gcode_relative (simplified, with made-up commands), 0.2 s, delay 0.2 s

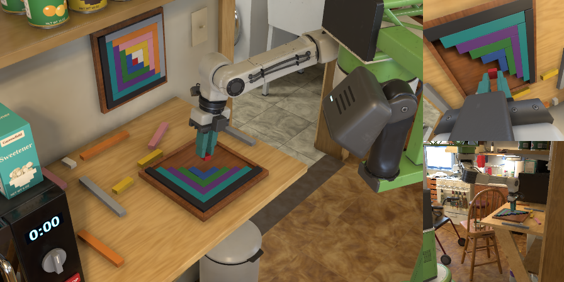R 522 -372 1062, 18 9 -98, 92 33 20, 19. Base. Camera 878 679 1921, -27 -75 -60, -94 34 0

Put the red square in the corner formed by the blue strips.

G91 G1 X1.2 Y1.6 Z-2.0 A-0.2 B-0.1 C0.6 S0.0
